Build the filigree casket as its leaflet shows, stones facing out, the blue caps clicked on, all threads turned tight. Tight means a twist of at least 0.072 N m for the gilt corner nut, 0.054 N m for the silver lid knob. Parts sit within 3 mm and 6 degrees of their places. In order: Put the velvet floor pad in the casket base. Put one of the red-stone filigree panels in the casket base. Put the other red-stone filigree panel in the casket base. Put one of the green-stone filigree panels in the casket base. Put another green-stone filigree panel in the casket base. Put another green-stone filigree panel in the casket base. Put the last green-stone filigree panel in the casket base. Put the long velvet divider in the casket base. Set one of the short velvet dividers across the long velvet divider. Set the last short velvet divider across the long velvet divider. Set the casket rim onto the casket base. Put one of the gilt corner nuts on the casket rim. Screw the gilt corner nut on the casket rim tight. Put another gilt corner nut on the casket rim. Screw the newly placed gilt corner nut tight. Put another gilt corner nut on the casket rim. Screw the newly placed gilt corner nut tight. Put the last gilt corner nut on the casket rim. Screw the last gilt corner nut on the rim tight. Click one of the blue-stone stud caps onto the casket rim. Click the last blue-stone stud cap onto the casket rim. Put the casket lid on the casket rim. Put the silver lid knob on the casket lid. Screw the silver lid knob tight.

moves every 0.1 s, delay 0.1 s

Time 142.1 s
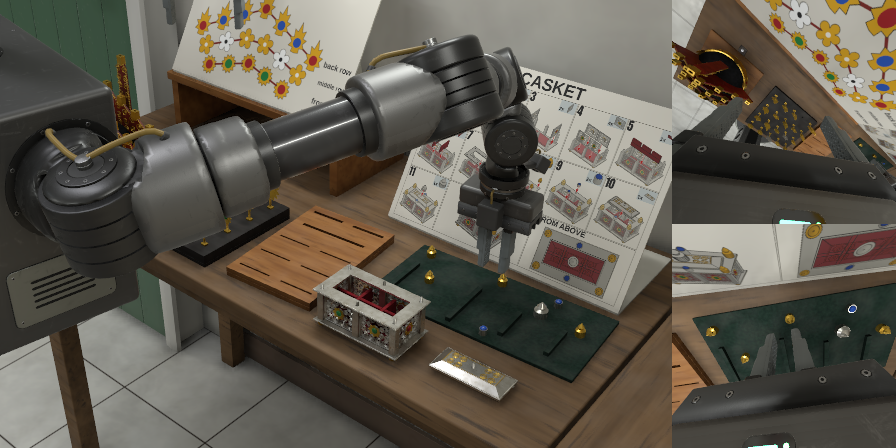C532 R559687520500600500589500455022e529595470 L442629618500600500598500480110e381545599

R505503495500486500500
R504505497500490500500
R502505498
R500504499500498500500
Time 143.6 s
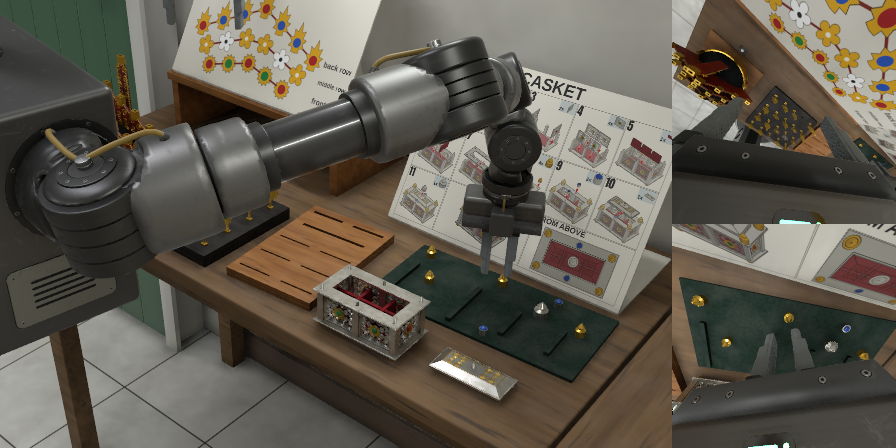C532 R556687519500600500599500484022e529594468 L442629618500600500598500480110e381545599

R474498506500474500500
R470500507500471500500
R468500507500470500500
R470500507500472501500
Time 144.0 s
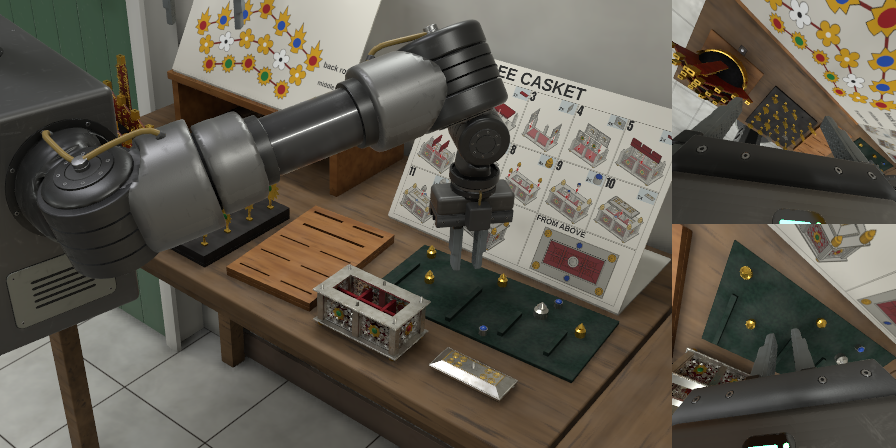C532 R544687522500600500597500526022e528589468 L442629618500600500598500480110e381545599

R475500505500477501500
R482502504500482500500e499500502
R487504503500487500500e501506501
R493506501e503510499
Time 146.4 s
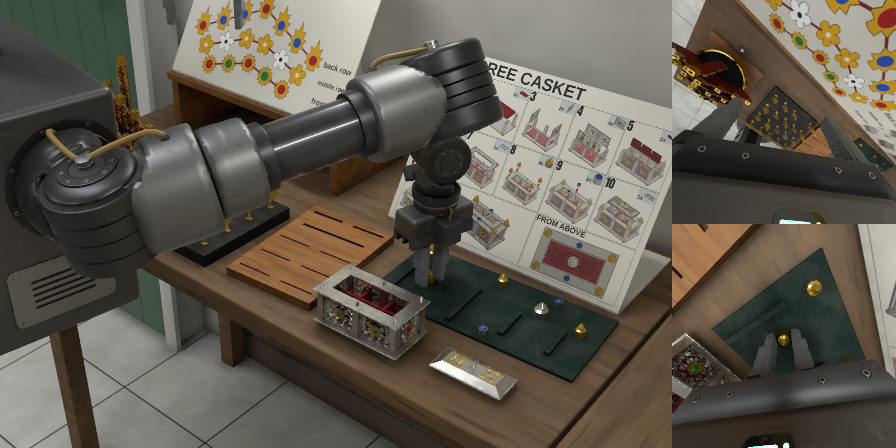C532 R534696524500600500584500554022e528596470 L442629618500600500598500480110e381545599

hold
hold
hold
hold
R499494500
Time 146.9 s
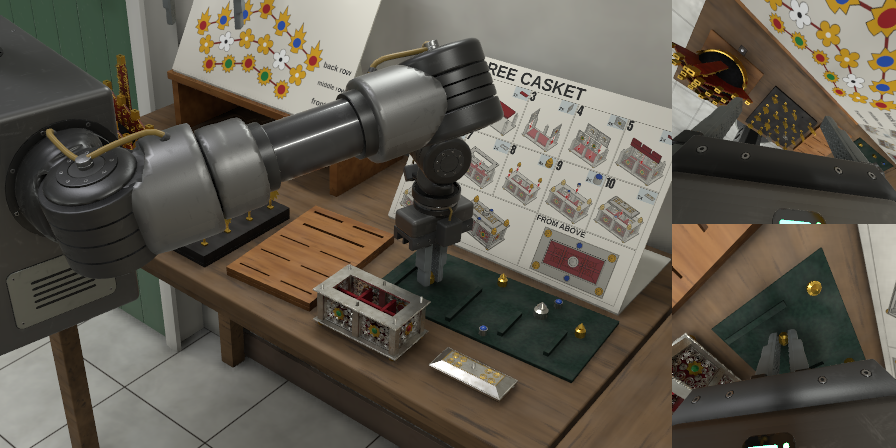C532 R534696524500600500584500554013e528596470 L442629618500600500598500480110e381545599

R499487499500499500500
R499476495500496500500
R499467491500491500500
R497462485500485500500
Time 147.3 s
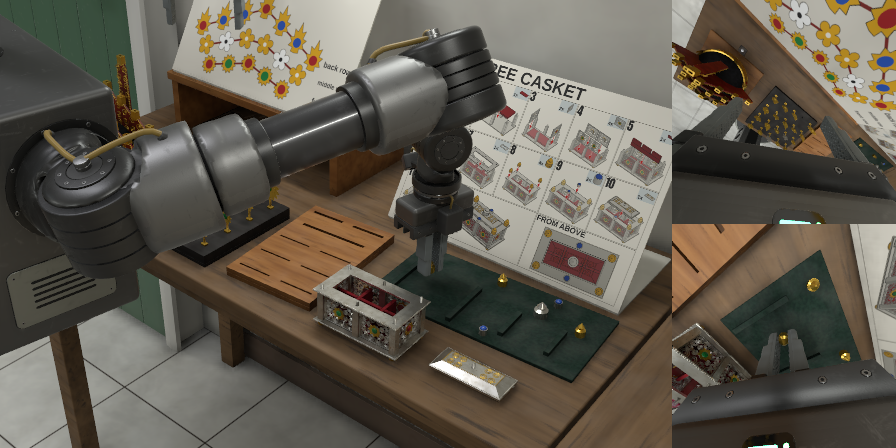C532 R534686522500600500580500559013e528589467 L442629618500600500598500480110e381545599

R495463479500480500500
R494473473500473500500
R494483467499467501500
R493493463499464501500
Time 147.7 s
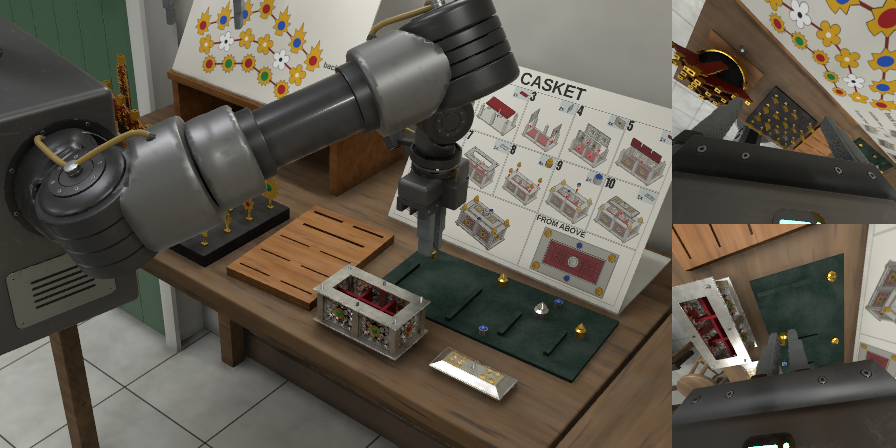C532 R531674509500600500546500589013e529578455 L442629618500600500598500480110e381545599

R492498463500463500500e506497465
R493500467500467500500e506502469
R494500472499472500500e503499476
R496502480499479500500
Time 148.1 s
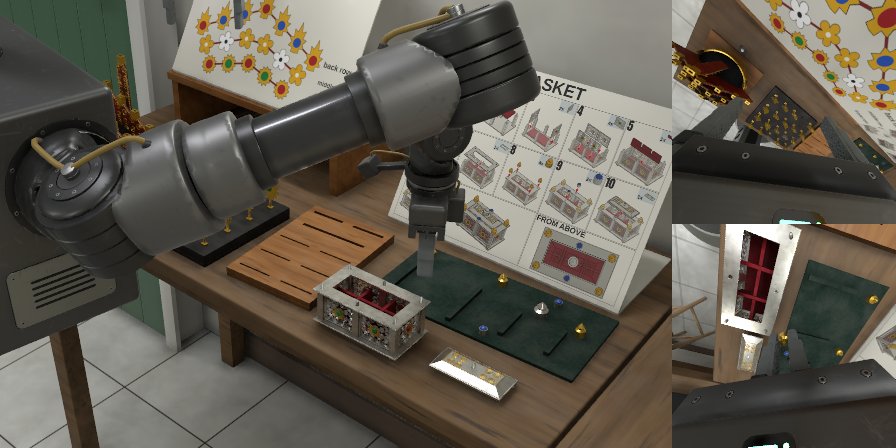C532 R529674496500600500501500600013e531577441 L443628618500600500598500480110e381545599

R497504486500485500500
R499505492500492500500
R499505497500497500500
R500503499
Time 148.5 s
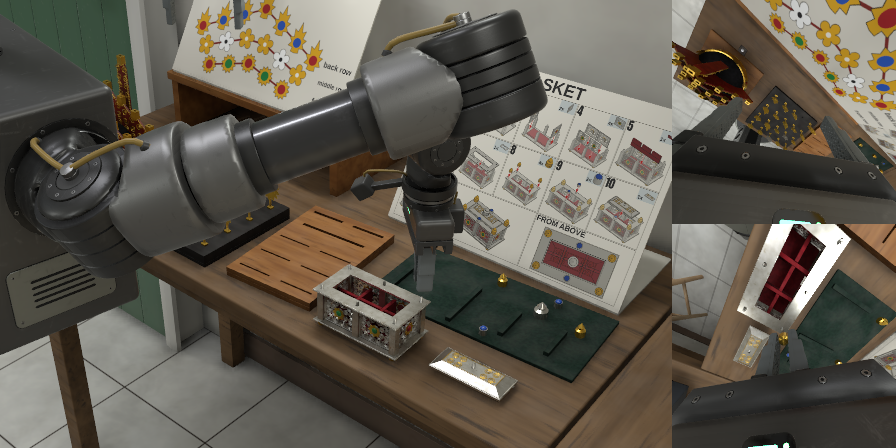C532 R528676493500600500491500600013e531578438 L442629618500600500598500480110e381545599

R500501500
R500500500500500500500
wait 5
R500501500
R500503500
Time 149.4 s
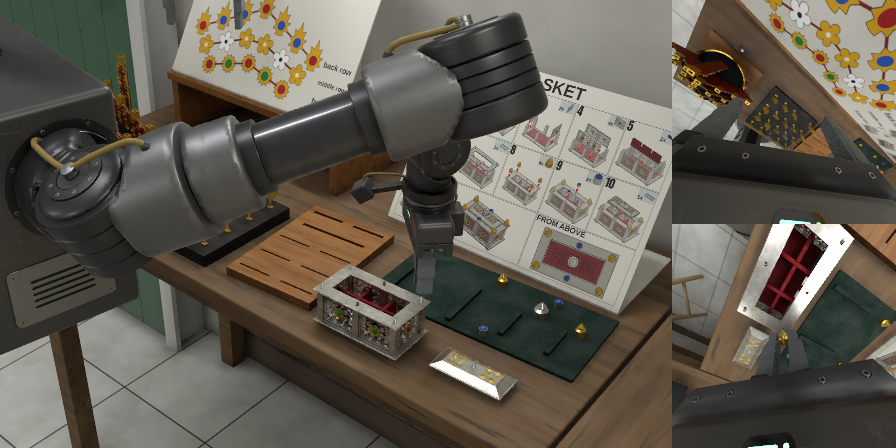C532 R528676493500600500491500600013e532578438 L442629618500600500598500480110e381545599

R500504499
R499505499
R499505499
R500505500
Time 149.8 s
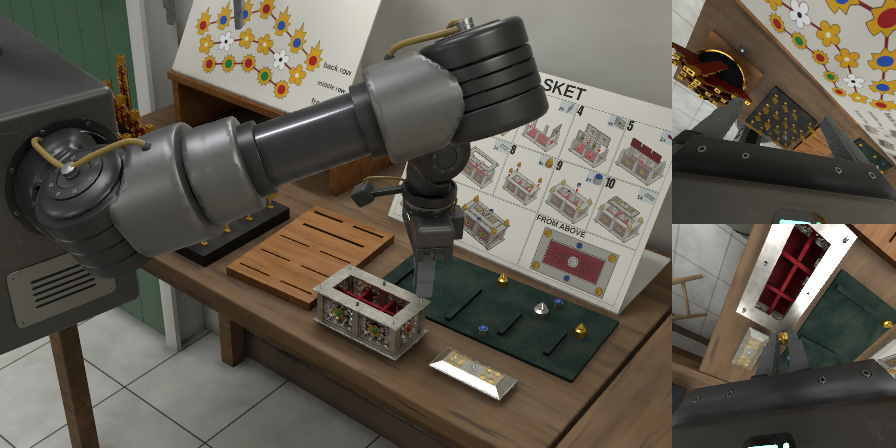C532 R528678493500600500491500600013e532580438 L442629618500600500598500480110e381545599

R500505500
R500505500
R500505500
R500505500
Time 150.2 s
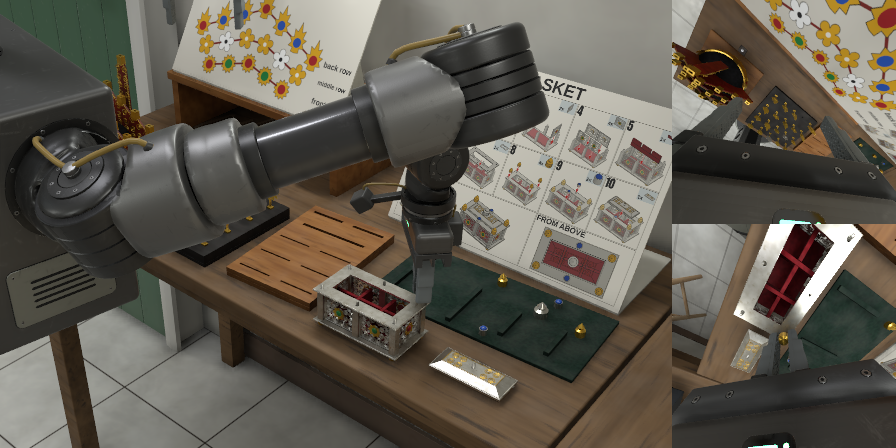C532 R528680493500600500491500600013e533581439 L442629618500600500598500480110e381545599

R500504499500499500500
hold
R500500500500500500500
hold
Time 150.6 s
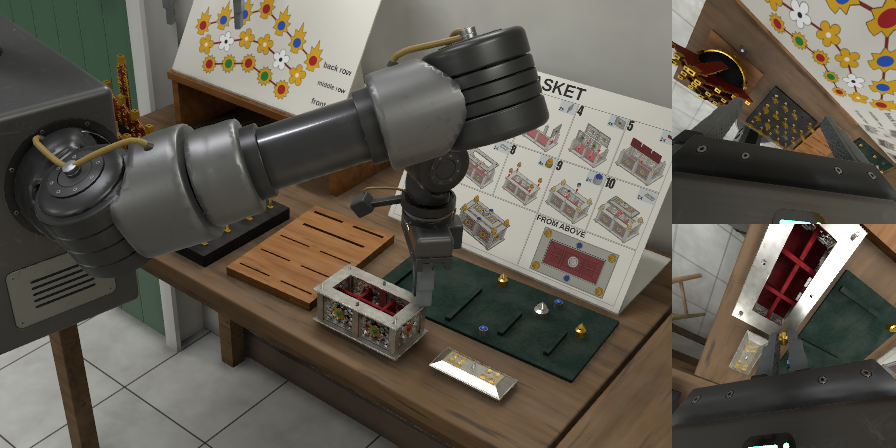C532 R528681493500600500490500599013e533581439 L442629618500600500598500480110e381545599

hold
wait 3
R500500499500525500500
R500500499500549500500
R500500499500558501500
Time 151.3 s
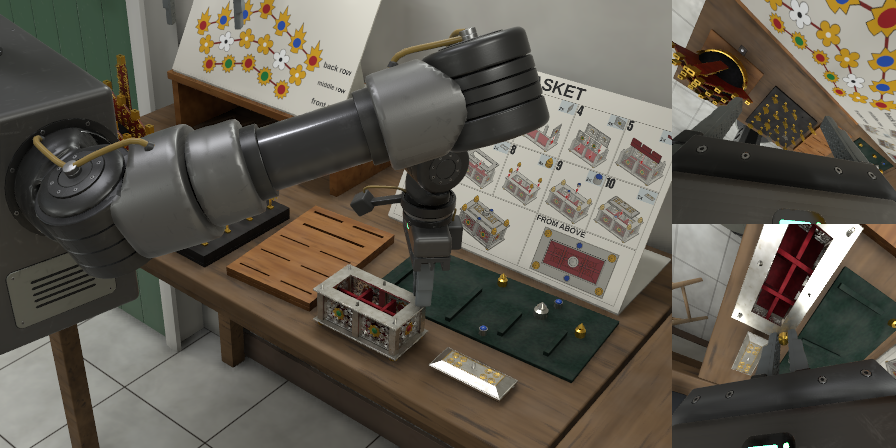C532 R528681493500600500514500599013e533583438 L442629618500600500598500480110e381545599

R500500500500560501500e501504500
R500500500500560500500
R500500500500560500500
R500500500500559500500
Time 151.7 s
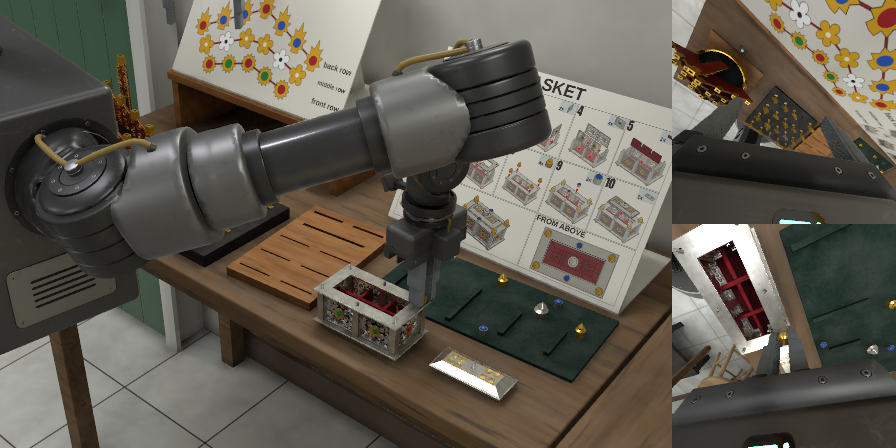C532 R528681492500600500585500552013e534585437 L442628618500600500598500480110e381545599

R500500500500560500500
R500500500500560500500e501504500
R500500500500560500500
R500500500500560500500
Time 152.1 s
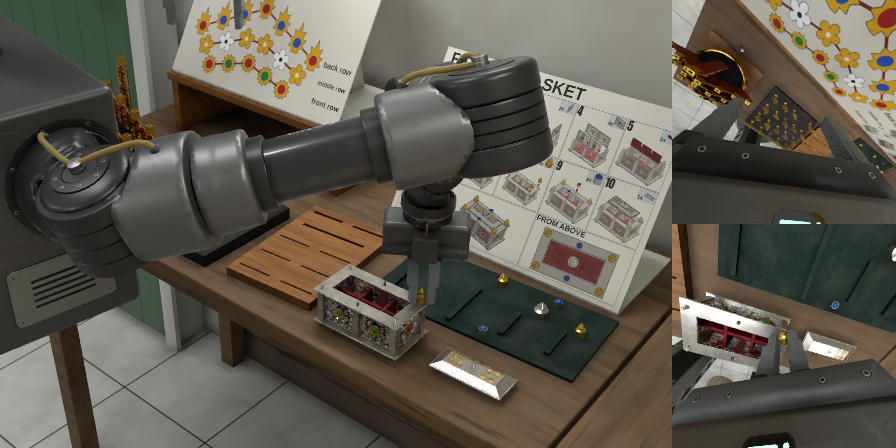C532 R528681492500600500590500456013e535588437 L442629618500600500598500480110e381545599

R500500500500559500500e501504499
R500500500500559500500
R500500500500560500500
R500500500500560500500e501503499
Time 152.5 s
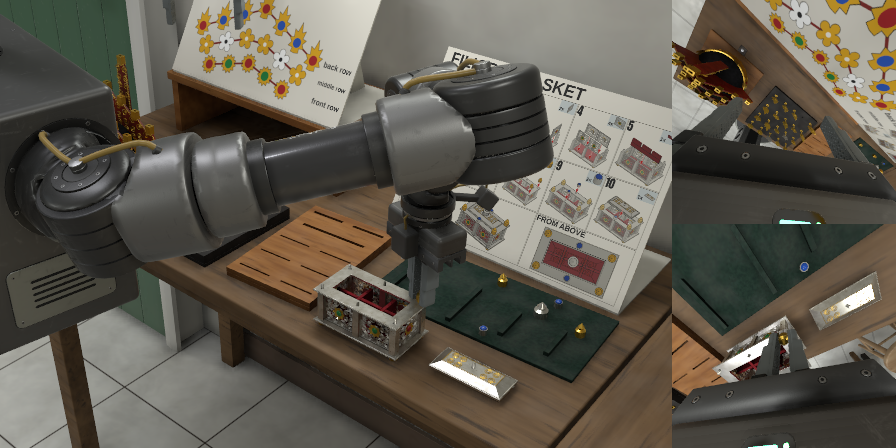C532 R528681493500600500523500403013e535590436 L442629618500600500598500480110e381545599

R500500500500559500500e499495501
R500500500500559501500e499495500
R500500500500560501500
R500500500500560500500
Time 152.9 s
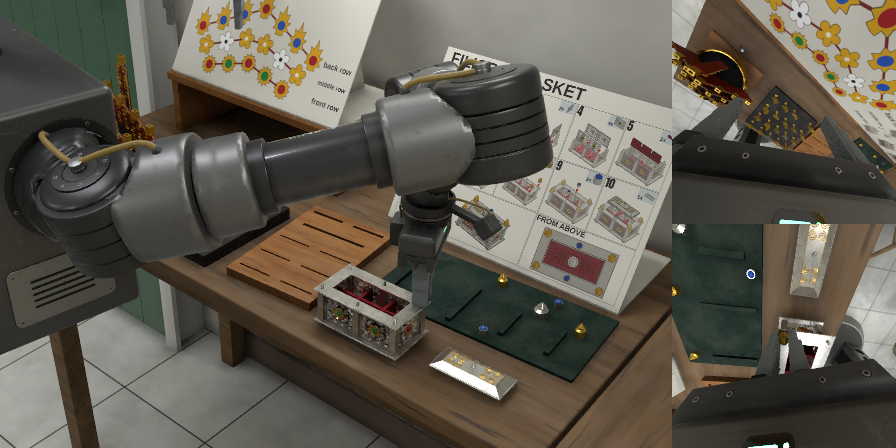C532 R528681493500600500449500414013e535590436 L442629618500600500598500480110e381545599

R500500500500560500500e501504499
R500500500500560500500e498493503
R500500500500559500500
R500500500500559500500e500500500
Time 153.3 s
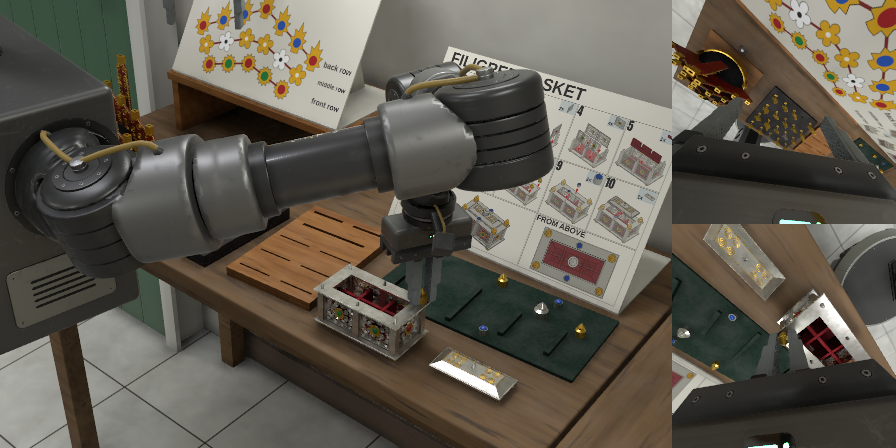C532 R528681493500600500401500485013e535589437 L442629618500600500598500480110e381545599

R500500500500560500500
R500500500500560500500
R500501500500557500510e501504499
R500501500500537500507
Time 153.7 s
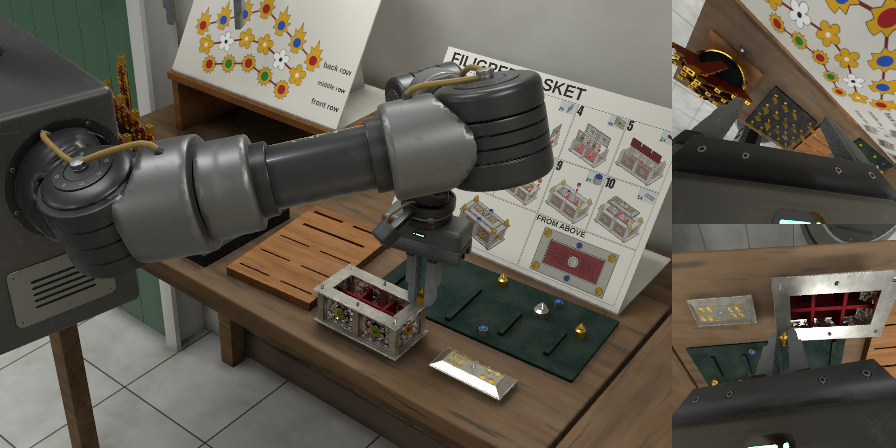C532 R528681493500600500426500567013e535591436 L442629618500600500598500480110e381545599

R499501500500512500500
R500500500500480500500
R500499500500454500500
R500499500500443500500e499494500
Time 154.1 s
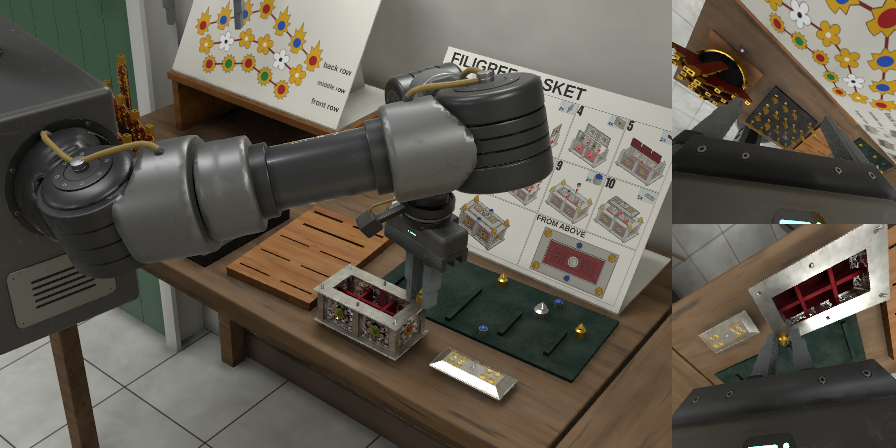C532 R528682493500600500426500567020e535591436 L442629618500600500598500480110e381545599

R499500500500440500500
R499500500500439500500
R500500500500439500500e498494503
R500500500500440500500
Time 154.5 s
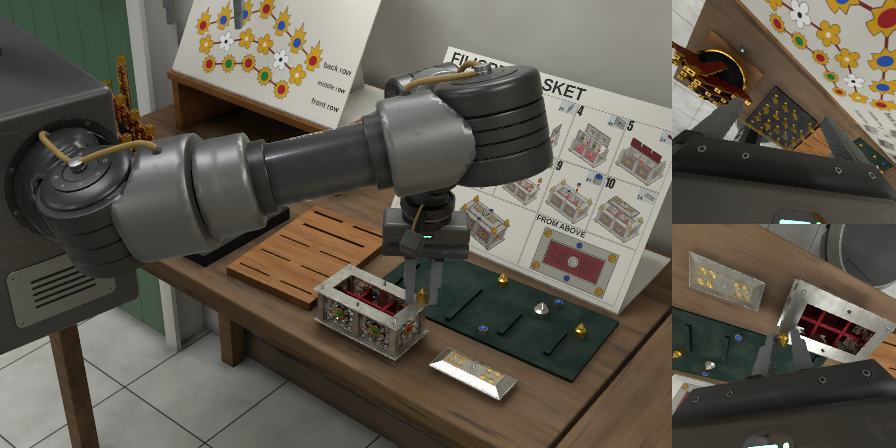C532 R528682493500600500401500485020e535588437 L442629618500600500598500480110e381545599

R500499500500441500500
R500500499500441500500e498493502
R500500500500440500500
R500500500500440500500
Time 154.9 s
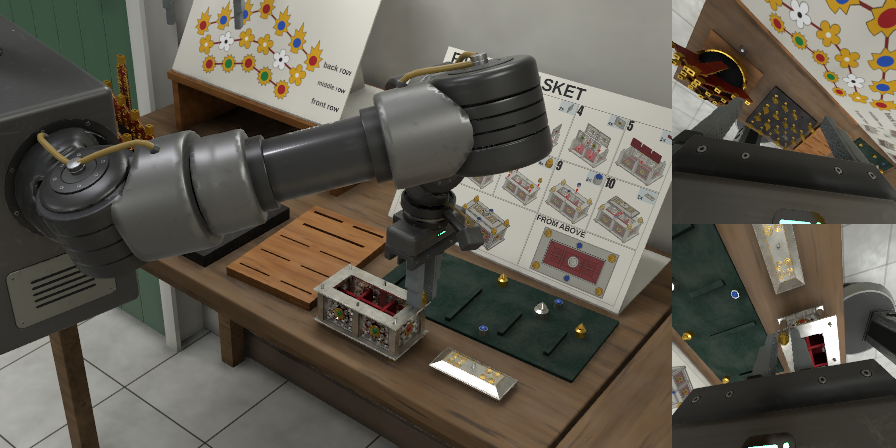C532 R528682493500600500449500414020e534586438 L442629618500600500598500480110e381545599

R500500500500440500500
R500500500500440500500e498493502
R500500500500440500500
R499499500500440500500
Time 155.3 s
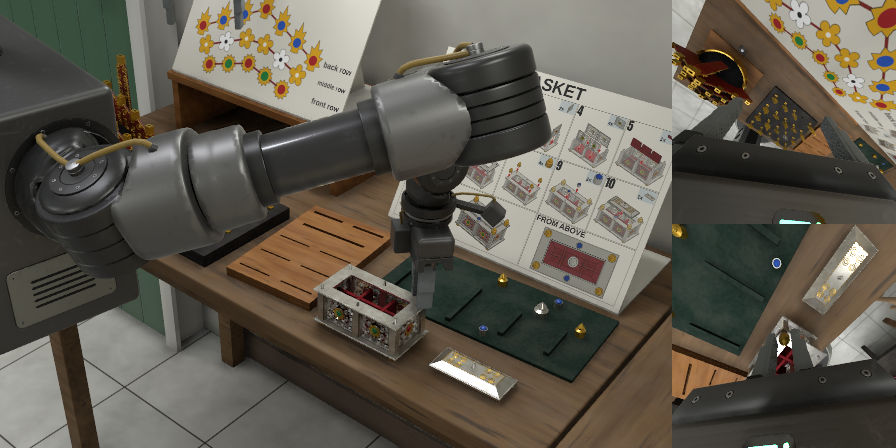C532 R528682493500600500545500411020e533584439 L442629618500600500598500480110e381545599

R499499500501440500500e501503497
R500500500501440500500
R501501499500440500500
R500500500500440500500
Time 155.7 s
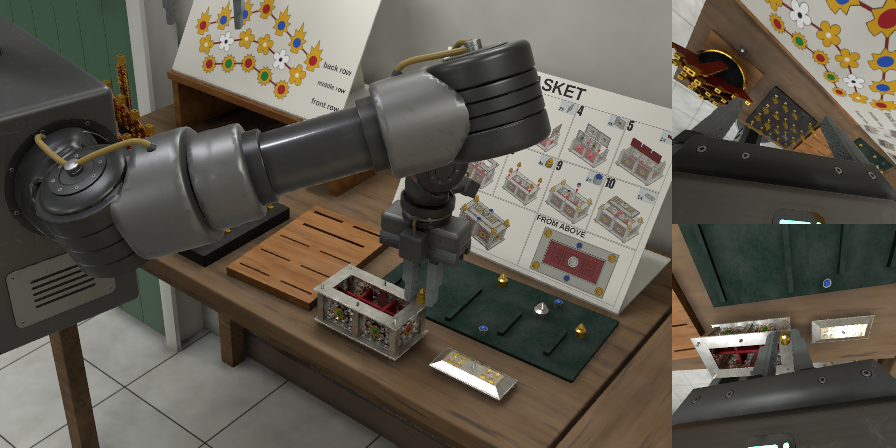C532 R528682492500600500598500478020e533584438 L443628618500600500598500480110e381545599

R499499500500440500500e500500500
R500499500500439500500
R500500500500439500500
R500500500500440500500
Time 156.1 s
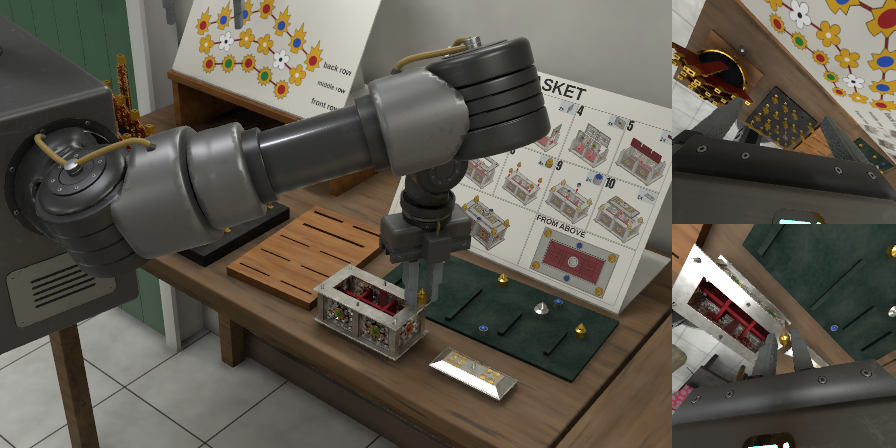C532 R528681493500600500585500553020e533583439 L442629618500600500598500480110e381545599

R500500500500440500500
R500500500500440500500
R500500500500444500480
R500500500500466500500
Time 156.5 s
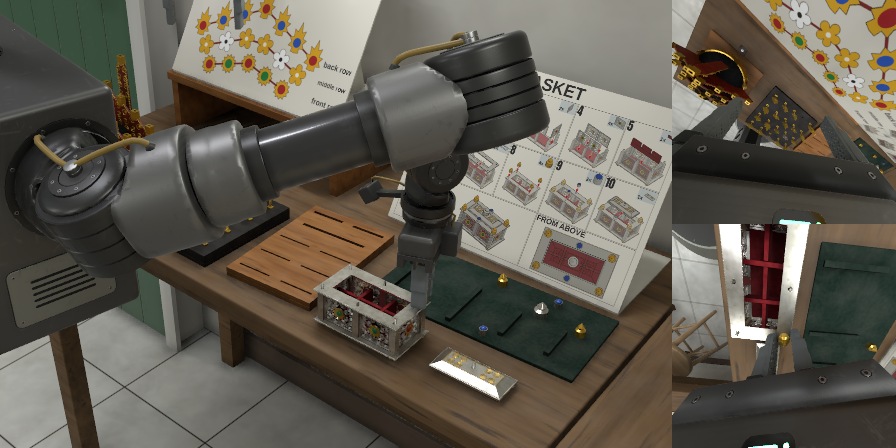C532 R528682493500600500512500599020e533582439 L442629618500600500598500480110e381545599

R500500500500487500500
hold
hold
hold
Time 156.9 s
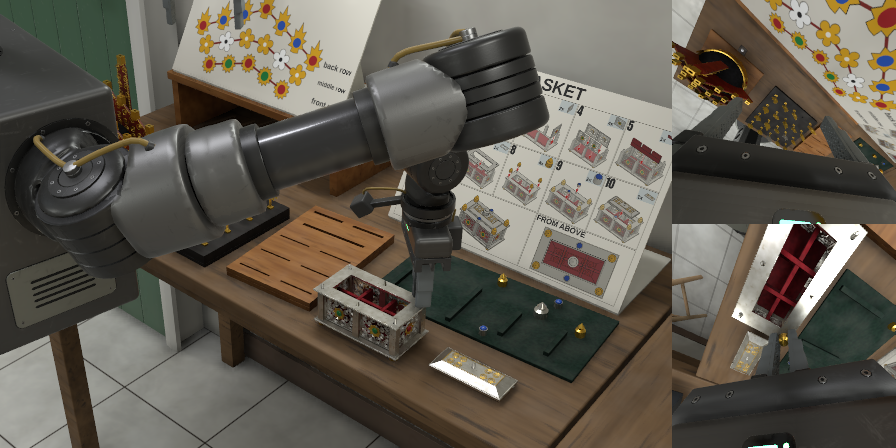C532 R528682493500600500491500600013e533582439 L442629618500600500598500480110e381545599

R500500500500525500500e500499499
R500500500500550500500
R500500500500559500500
R500500500500559500500
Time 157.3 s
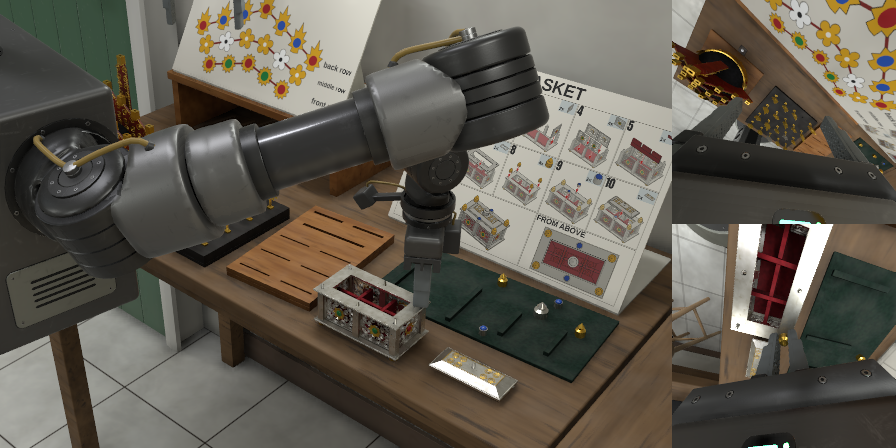C532 R528682493500600500547500588013e533583439 L442629618500600500598500480110e381545599

R500500500500559500500e502505497
R500500499500559500500
R500500499500560500500
R499500500500560500500e501503499
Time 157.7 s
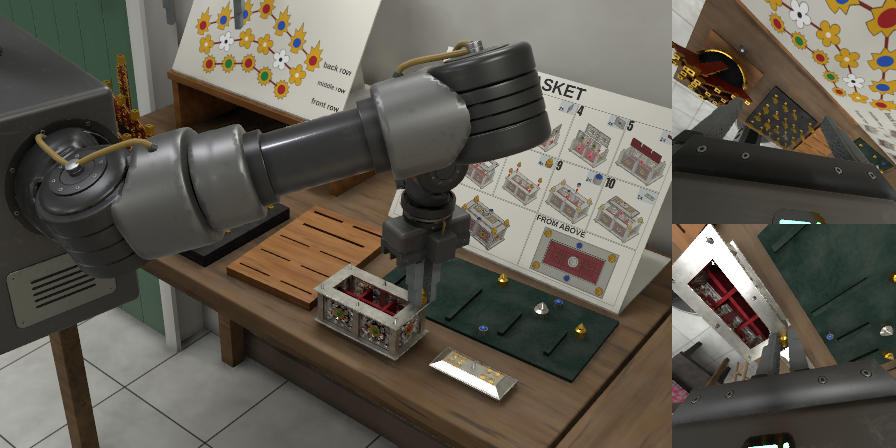C532 R528682493500600500595500531013e534586438 L442629618500600500598500480110e381545599

R499500500500560500500
R499500500500560500500
R499500500500559500500
R499500500500559500500e501504499
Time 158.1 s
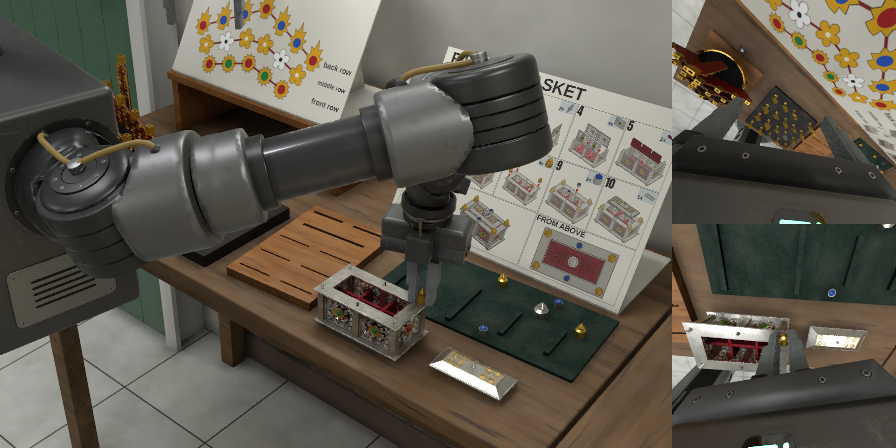C532 R528682492500600500584500445013e535588437 L443629618500600500598500480110e381545599

R499500500500559500500
R499500500500560500500
R499500500500559500500
R499500501500559500500e501503500
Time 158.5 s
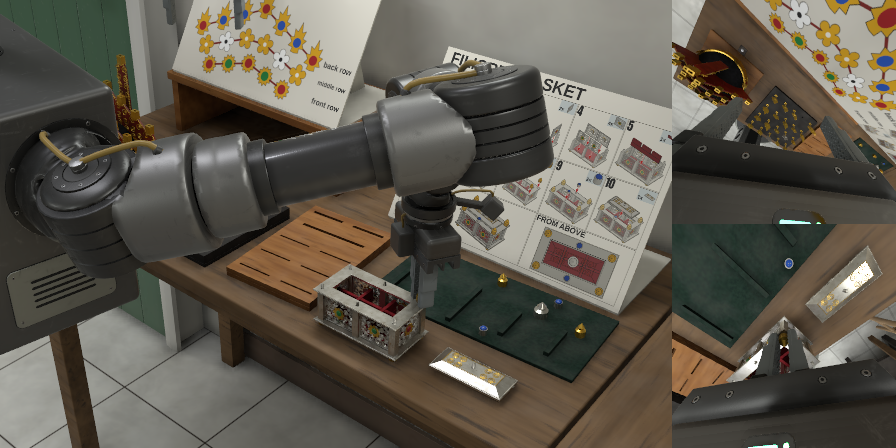C532 R528682492500600500500500400013e535590436 L443629618500600500598500480110e381545599

R499500501500560500500e499494501
R499500501500559500500e498493503
R499500501500559500500
R499500501500560500500
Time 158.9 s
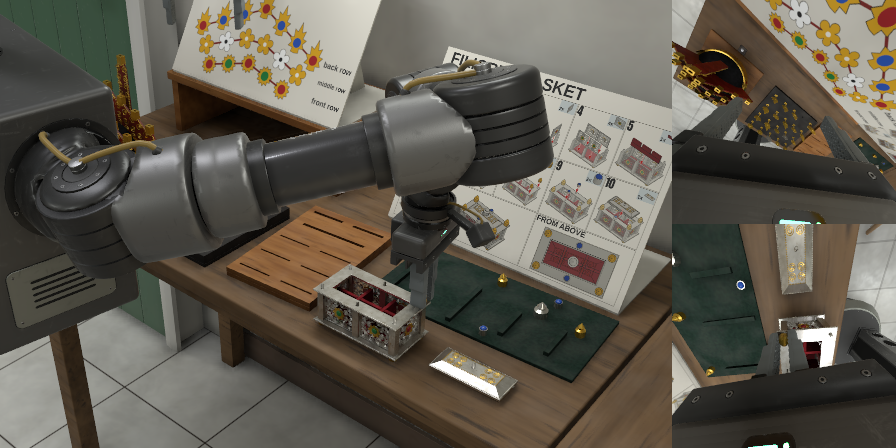C532 R528682492500600500423500436013e535589437 L442629618500600500598500480110e381545599

R499500500500560501500e501504499
R499500500500560500500e499496502
R499500500500560500500e499495501
R500500501500560500500
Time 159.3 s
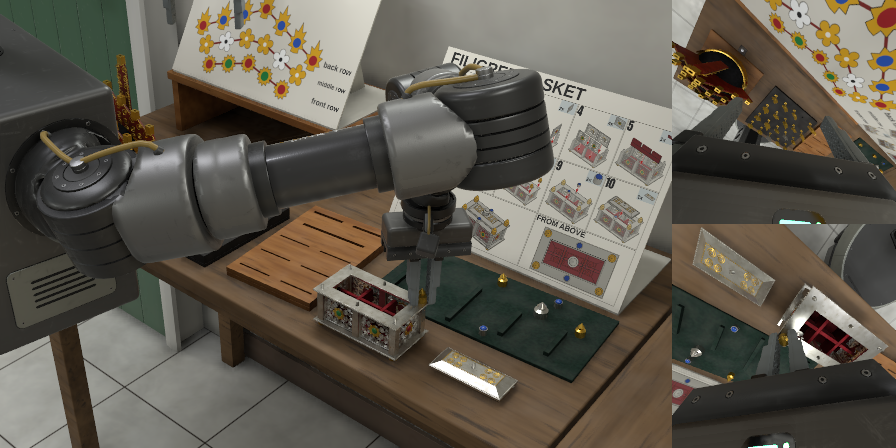C532 R528682492500600500402500520013e535589437 L442629618500600500598500480110e381545599

R500500501500559500500e501503499
R500500500501556500510
R500500500501537500507
R500500500500512500500
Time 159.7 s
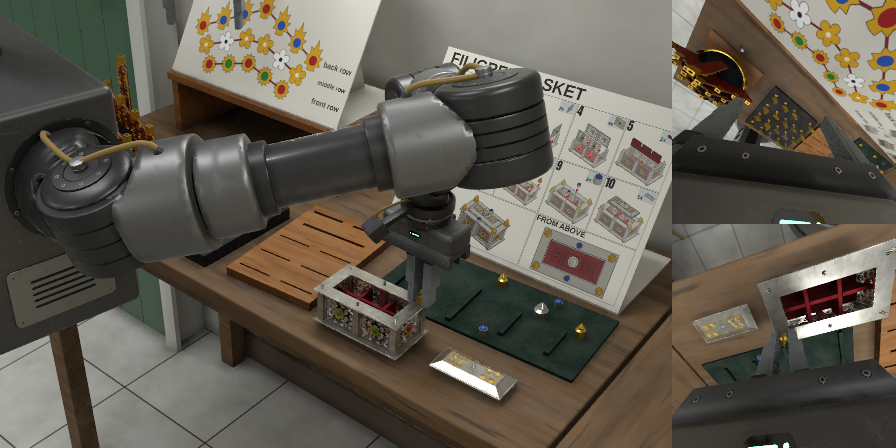C532 R528682493500600500441500581023e535591436 L442629618500600500598500480110e381545599

R500500500500480500500
R500500500500455500500e499495501
R500500500500442500500
R499500500500439500500
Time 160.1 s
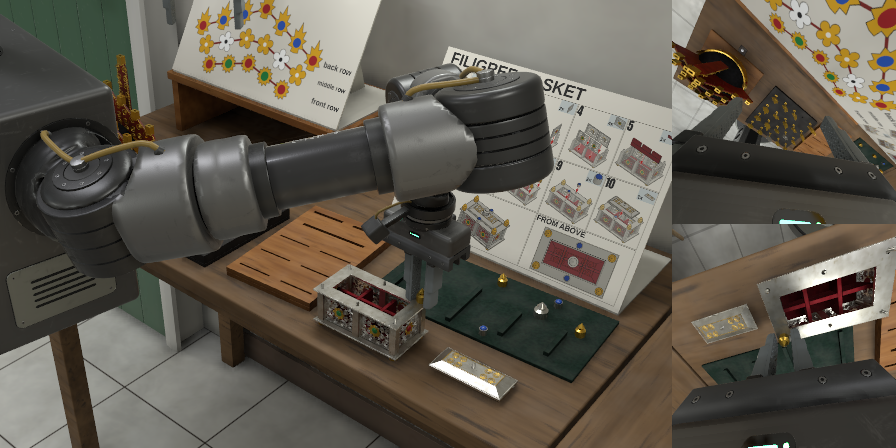C532 R528682493500600500408500540020e535590437 L442628618500600500598500480110e381545599

R499500500500440500500e498493502
R500500500500440500500
R500499500500440500500
R500500499500441500500e498494503
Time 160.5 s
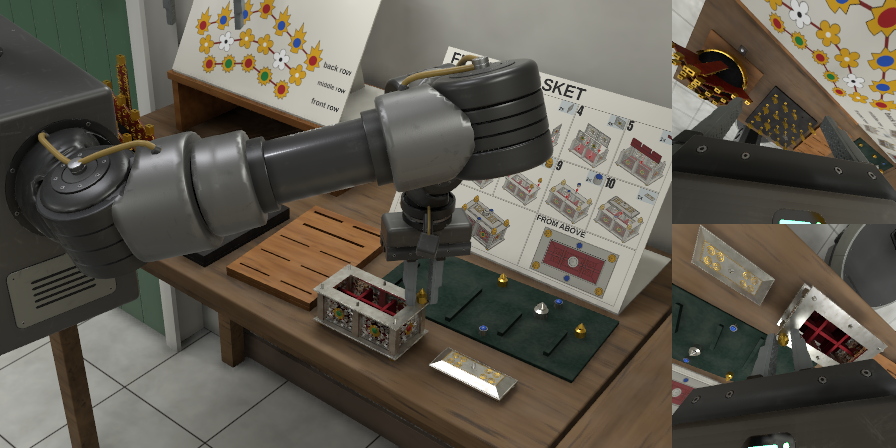C532 R528682493500600500407500464020e535588437 L442629618500600500598500480110e381545599

R500500500500441500500
R500499500500440500500
R500500500500440500500e498494503
R500500500500440500500
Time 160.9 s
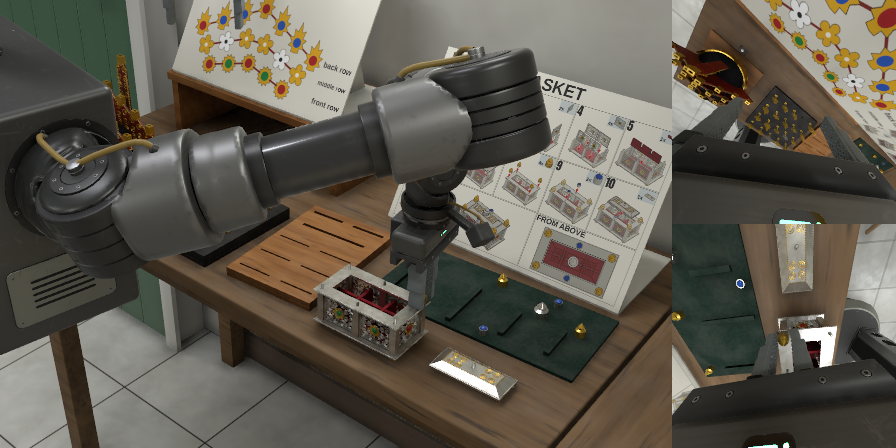C532 R528682493499600500469500405020e534585438 L442629618500600500598500480110e381545599

R500500500501440500500
R500500500501440500500
R500500499500440500500e501501498
R500499500500440500500
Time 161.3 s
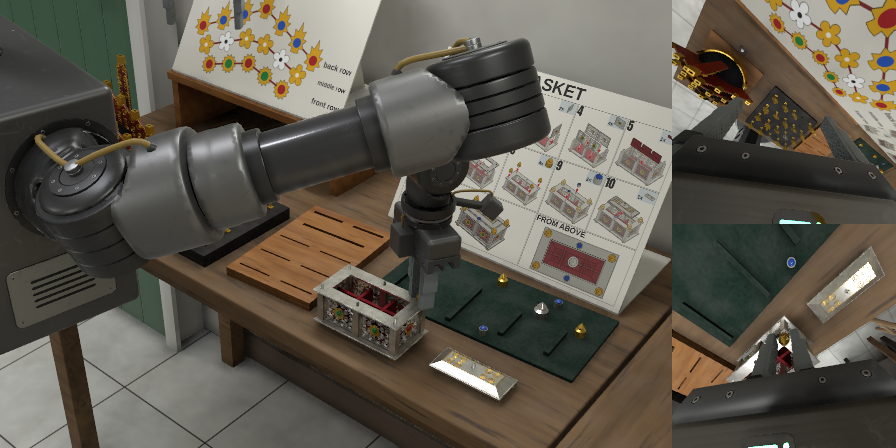C532 R528682493499600500563500422020e533584439 L442628618500600500598500480110e381545599

R500500500500440500500
R500500500500440500500
R500500500501440500500e501503497
R500499500501440500500
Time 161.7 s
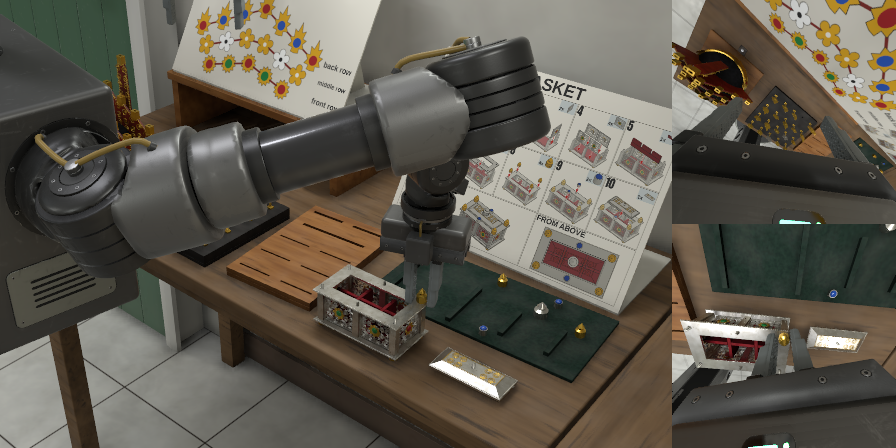C532 R528682493500600500600500500020e533584439 L442629618500600500598500480110e381545599

R500500499500440500500
R500500500500440500500
R500500500500441500500
R500500500500440500500e501503499
